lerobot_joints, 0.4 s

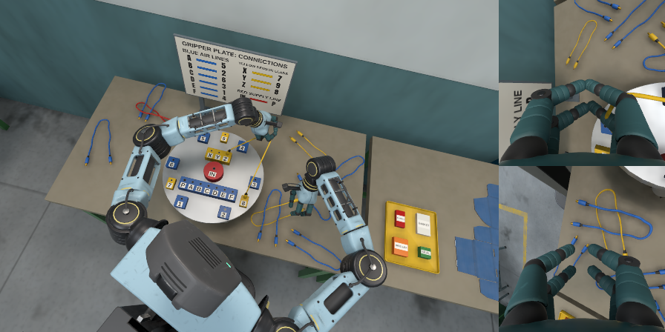R joints 86 27 -88 82 101 -104 20, 450 -112 963, -36 -7 -93, 74 58 -33, 17, tips 19 -17 131, 19 16 131, -19 16 131, -19 -17 131. L joints 73 37 -63 88 67 -72 59, 634 128 1029, 48 -30 -82, -87 -30 -40, 0, tips 18 10 128, 19 -1 125, -19 4 122, -19 16 128. Torso joints 704. Base. Camera 84 -74 1939, 38 18 -91, 57 -82 7
{"right_j1.pos": 85.7, "right_j2.pos": 26.6, "right_j3.pos": -87.9, "right_j4.pos": 81.5, "right_j5.pos": 101.5, "right_j6.pos": -104.5, "right_j7.pos": 20.4, "right_grip.pos": 16, "right_thumb_x.pos": 18.6, "right_thumb_y.pos": -17.1, "right_thumb_z.pos": 130.9, "right_index_x.pos": 18.6, "right_index_y.pos": 16.4, "right_index_z.pos": 131.2, "right_middle_x.pos": -18.6, "right_middle_y.pos": 16.4, "right_middle_z.pos": 130.8, "right_ring_x.pos": -18.6, "right_ring_y.pos": -17.0, "right_ring_z.pos": 131.0, "left_j1.pos": 73.1, "left_j2.pos": 36.8, "left_j3.pos": -62.7, "left_j4.pos": 87.6, "left_j5.pos": 67.1, "left_j6.pos": -72.2, "left_j7.pos": 59.1, "left_grip.pos": 0, "left_thumb_x.pos": 18.2, "left_thumb_y.pos": 10.2, "left_thumb_z.pos": 128.0, "left_index_x.pos": 18.6, "left_index_y.pos": -1.3, "left_index_z.pos": 124.9, "left_middle_x.pos": -18.6, "left_middle_y.pos": 3.7, "left_middle_z.pos": 122.5, "left_ring_x.pos": -18.6, "left_ring_y.pos": 15.6, "left_ring_z.pos": 127.6, "t1.pos": 704.2, "forward.pos": 0.0, "left.pos": 0.0, "turn_left.pos": 0.0}

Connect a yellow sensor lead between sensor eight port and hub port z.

{"right_j1.pos": 85.6, "right_j2.pos": 26.8, "right_j3.pos": -88.0, "right_j4.pos": 81.4, "right_j5.pos": 101.4, "right_j6.pos": -104.4, "right_j7.pos": 20.0, "right_grip.pos": 16, "right_thumb_x.pos": 18.6, "right_thumb_y.pos": -17.6, "right_thumb_z.pos": 130.9, "right_index_x.pos": 18.6, "right_index_y.pos": 16.3, "right_index_z.pos": 131.2, "right_middle_x.pos": -18.6, "right_middle_y.pos": 16.4, "right_middle_z.pos": 130.9, "right_ring_x.pos": -18.6, "right_ring_y.pos": -17.5, "right_ring_z.pos": 130.7, "left_j1.pos": 74.7, "left_j2.pos": 34.5, "left_j3.pos": -62.5, "left_j4.pos": 84.3, "left_j5.pos": 67.8, "left_j6.pos": -73.7, "left_j7.pos": 59.4, "left_grip.pos": 0, "left_thumb_x.pos": 18.3, "left_thumb_y.pos": 0.8, "left_thumb_z.pos": 124.7, "left_index_x.pos": 18.6, "left_index_y.pos": 7.5, "left_index_z.pos": 121.2, "left_middle_x.pos": -18.6, "left_middle_y.pos": 6.5, "left_middle_z.pos": 121.2, "left_ring_x.pos": -18.6, "left_ring_y.pos": -3.4, "left_ring_z.pos": 121.6, "t1.pos": 705.0, "forward.pos": 0.0, "left.pos": 0.0, "turn_left.pos": 0.0}
